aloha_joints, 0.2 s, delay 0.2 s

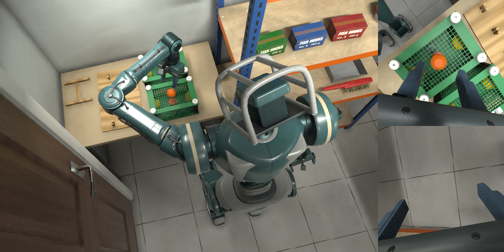R joints 22 34 -124 57 -131 32 -109, 56 -375 435, -29 -25 -92, -7 97 -24, 110. L joints 102 48 -94 106 101 -106 9, 410 238 1024, -16 19 -97, 76 65 0, 50. Torso joints 395. Base. Camera -309 253 2205, 39 -4 -92, -22 -97 -5
[1.774, 0.830, -1.649, 1.855, 1.762, -1.847, 0.162, 0.46, 0.393, 0.592, -2.166, 0.994, -2.287, 0.560, -1.910, 1.00, 0.395, 0.000, 0.000, 0.000]

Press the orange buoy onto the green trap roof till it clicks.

done
